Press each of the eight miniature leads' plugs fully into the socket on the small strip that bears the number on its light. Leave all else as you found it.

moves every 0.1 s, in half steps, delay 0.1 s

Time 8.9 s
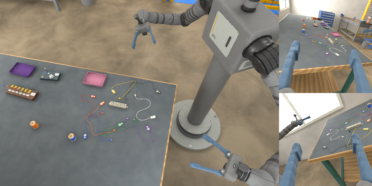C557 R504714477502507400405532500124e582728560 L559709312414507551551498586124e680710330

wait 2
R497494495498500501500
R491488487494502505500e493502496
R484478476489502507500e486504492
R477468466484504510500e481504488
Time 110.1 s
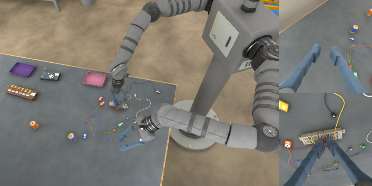C557 R466750388492595469597500475007e513652471 L476710317427564476468499595025e602657305

R502502501500500500506
R500492500
R500486500
R500480500
R496484501
hold
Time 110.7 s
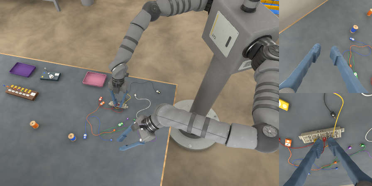C557 R466748388492595469597500475013e513650471 L476710317427564476468499595025e602657305

hold
hold
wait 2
R504482514500500500511 L493512515502494494511
R507462531 L484526531503488490500
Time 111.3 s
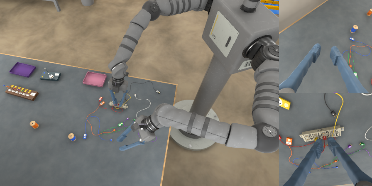C557 R466747388492595469597500475013e513649472 L476711317427564476468499595025e601657306

R505440560499498502500 L473544554506484487500
R503432585500490506500 L466558569507482485500
R498434602498472520500 L461570580507480483500
R493444611499454537500e497422627 L460572582507482483500
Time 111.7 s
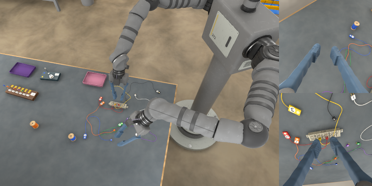C557 R467737400490594468598504479024e511635487 L471719327435571472459499591036e586659314

R488456614502444549500e502440632 L461576580507482485500
R487460613508440555500e508458632 L464578577507482485500
R484462614517442555500e513472627 L465584573506484487500
R481464618522446557500e518484625 L469586566508484488500
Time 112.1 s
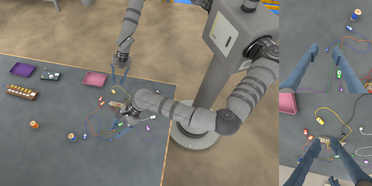C557 R464729420473589464593534513024e512625511 L464733342446578468448499586036e570664327

R480464621529450555500e522494620 L478574546507488492500
R479466623536454555500e525504616 L487556528
R479466625543458553500e528508607 L495532511501498498500
R479466625548460550500e531512597
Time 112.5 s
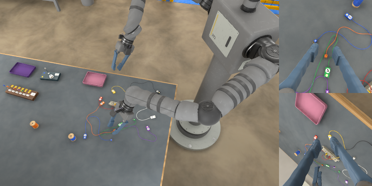C557 R461722443453583468567556548024e517625533 L461746349452582467443499582036e564670336

R476466627555462546500e532512587
R478468627562464544500e533514577
R479470625567468539500e530512566
R479472625571472534500e527512554
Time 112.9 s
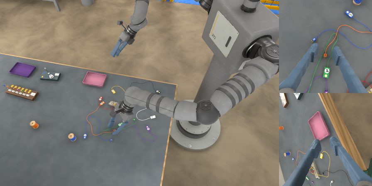C557 R457716466436575482535549580024e523628549 L460747350453582467443500582036e564671336

R480476619575474527500e523510542
R481478609575478521500e516510530
R486482586560484514500e510512522
R490488560539492508500e507514517
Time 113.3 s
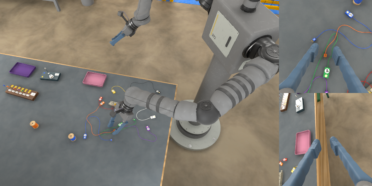C557 R454711486425567502514513598024e527630556 L460747350452582467443499582036e564671336

R494496534520496502500e503510509
R496500513510500501500e499504502
hold
hold
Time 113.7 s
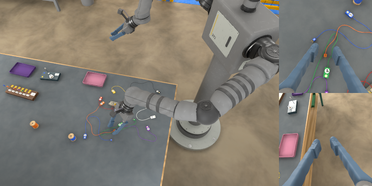C557 R453710492424564509511500599024e527632557 L460747350453582467443500582036e564671336

R500500500
L500500500500500500478
L501508498
L502514494
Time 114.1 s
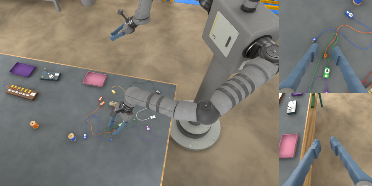C557 R453710492424564509512499599024e527632557 L460747350453582467443500582036e564671336

L502520494
L501520496
L497516503
L496512507
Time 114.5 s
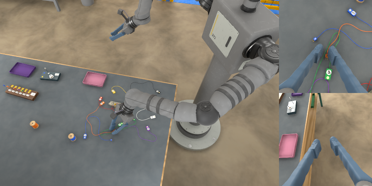C557 R453710492424564509512499599024e527632557 L460750349453582467443500582014e564673337

L496508507
L496508505
L497508503
L499508502
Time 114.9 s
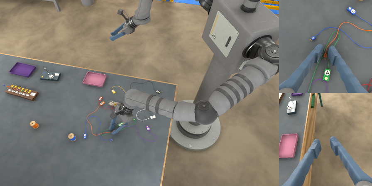C557 R453710492424564509512499599024e527632557 L460752350453582467443500582014e563674338

L500510500
L502512501
L500510500
hold
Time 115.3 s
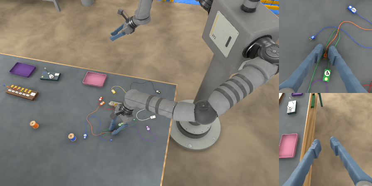C557 R453710492424564509512500599024e527632557 L460753350452582467443500582014e563675338

hold
L500508500500500500493
hold
hold
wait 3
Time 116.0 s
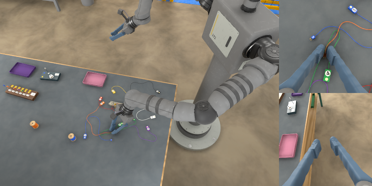C557 R453710492424564509512500599024e527632557 L460753350452582467443500582007e563675338

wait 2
L499500504501502498496
L499494504501502498497
L499486504
L500480500
L501484498
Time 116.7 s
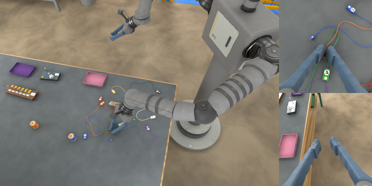C557 R453710492424564509512500599024e527632557 L460751350453582468443500582006e563673338

R500500500
hold
hold
L502494515500492500500e485480514
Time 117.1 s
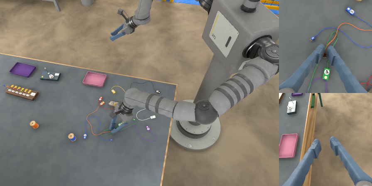C557 R453710492424564509512500599024e527632557 L460750350453582468443500582006e563673338

L507488533500484500500e475468528
L513484560500484500500e473472534
L525490575e482486526
L538500583500514500500e501496498
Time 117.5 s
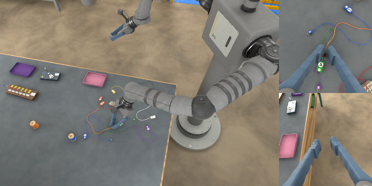C557 R453710492424564509512499599024e527632557 L462748359455582464437500578006e559669342

L547508579500536500500
L563512569500550500500
L574512560500552500500
L581510558500550500500
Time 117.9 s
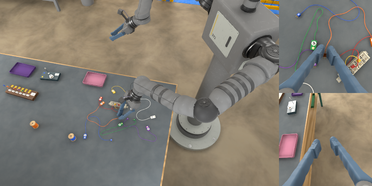C557 R453710492424564509512500599024e527632557 L472750372447581476459500591006e565668335

L580508560501548498500
L574506566501548498500
L566506570501550498500
L555506565501556498500
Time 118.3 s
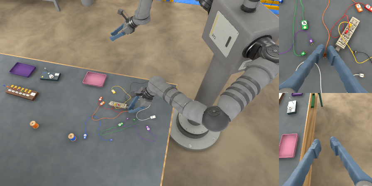C557 R453710492424564509511500599024e527632557 L486751384443582493488501599006e571668327

L546504554502560499500e531492468
L539502537502562499500e533484466
L532500524502562501500e533478466
L528500513500562500500
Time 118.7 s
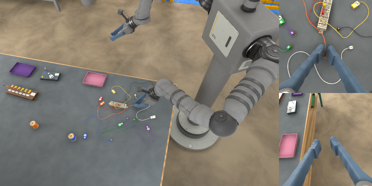C557 R453710492424564509512500599024e527632557 L494752392445582514526500597006e577666321

L524500505500562500500
L521500498501564498500
L519500493502564499500
L514498490502562501500
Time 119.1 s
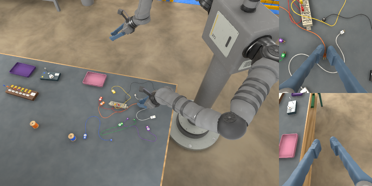C557 R453710492424564509512500599024e527632557 L498752393455582535562500579006e580660318

L510498488502558501500
L510498486500558500500
L515500484501560498500
L517500480502562501500
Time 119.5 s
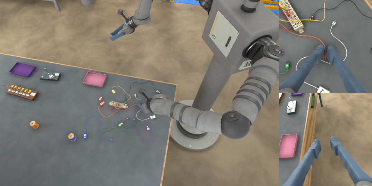C557 R453710492424564509512500599024e527632557 L500752390471583548586500552006e582660317

L514500473502564501500
L510500467502564501500
L505500462500564500500
L501502463500552500500
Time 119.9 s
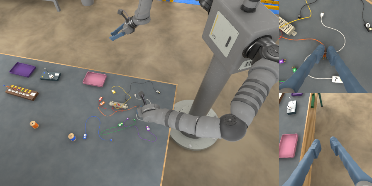C557 R453710492424564509512499599024e527632557 L502752384492582557599500515006e580665319

L497506468500536500500
L496508478500520500500
L497508489
hold
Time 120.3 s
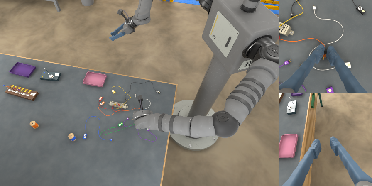C557 R453710492424564509512499599024e527632557 L502753379501582558600500498006e576667322

hold
hold
L500500500500500500523
hold
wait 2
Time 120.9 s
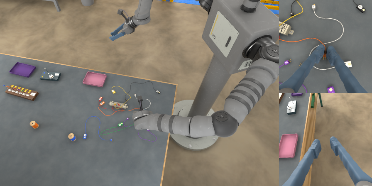C557 R453710492424564509512500599024e527632557 L502753379501582558600500498009e576667323

hold
hold
hold
hold
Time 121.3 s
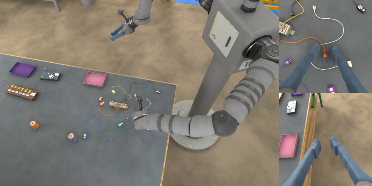C557 R453710492424564509512500599024e527632557 L502753379501582558600500498029e576667323

L502500499500500500495
L500482494500496500500
L493460481502488501500
L479436458504466501500
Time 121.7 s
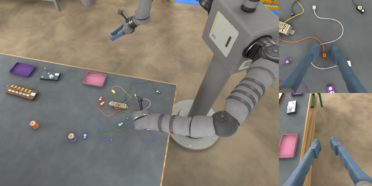C557 R453710492424564509512500599024e527632557 L502750378500582558600500500024e577665321

L469424436508442500500
L462422419510426501500e578464442
L460428412511420503500e581466445
L457434407511420505500
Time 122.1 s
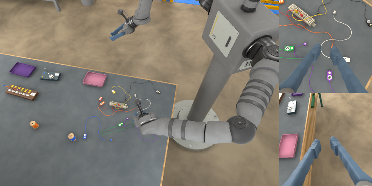C557 R453710492424564509511500599024e527632557 L495736365475579556591500541024e589659312

L460438406510420507500
L460442406510420509500
L460444406508420509500
L462450411506422508500
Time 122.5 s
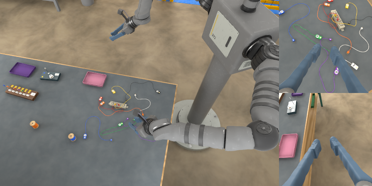C557 R453710492424564509511500599024e527632557 L488726348446574540560500580024e601653306

L465454416506428508500
L469460424503432509500e513458498
L470462426503434509500e509484499
L472464427501432509500e502500499
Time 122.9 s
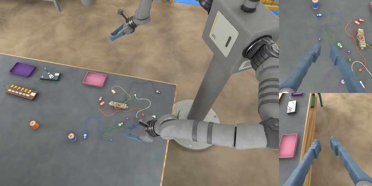C557 R453710492424564509512500599024e527632557 L482718333430570515521500598024e605646305

L469462422501428511500
L471462422499426510500
L477468439499438510500
L484478457498456508500
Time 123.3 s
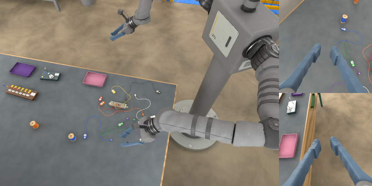C557 R453710492424564509512499599024e527632557 L477711320426566484479500598024e602647306

L492490477499476504500
hold
hold
L500502500498498499500
